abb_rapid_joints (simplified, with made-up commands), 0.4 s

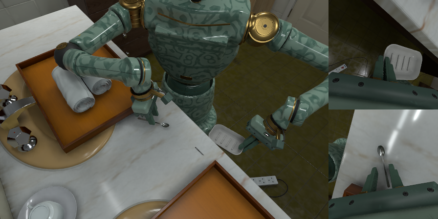R joints 104 30 -73 112 -127 113 -45, 509 -60 830, 1 21 -98, 100 -3 0, 28. L joints 68 78 -54 126 -113 71 6, 504 269 756, 27 -42 -86, -36 -88 32, 3. Torso joints 118. Camera 886 72 1437, -56 -14 -82, -25 97 1
T_ROB_R: MoveAbsJ [103.6,30.0,-73.2,111.5,-127.1,113.2,-44.9], v10, fine, tool0;
T_ROB_R: g_MoveTo 28.0;
T_ROB_L: MoveAbsJ [68.2,78.1,-54.3,126.2,-113.1,70.5,6.0], v10, fine, tool0;
T_ROB_L: g_MoveTo 3.3;
Set_torso [117.6];

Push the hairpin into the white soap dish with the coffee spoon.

T_ROB_R: MoveAbsJ [103.2,30.3,-73.3,111.6,-127.4,113.0,-44.6], v10, fine, tool0;
T_ROB_L: MoveAbsJ [68.1,78.2,-54.2,126.2,-112.7,70.3,5.9], v10, fine, tool0;
T_ROB_L: g_MoveTo 0.1;
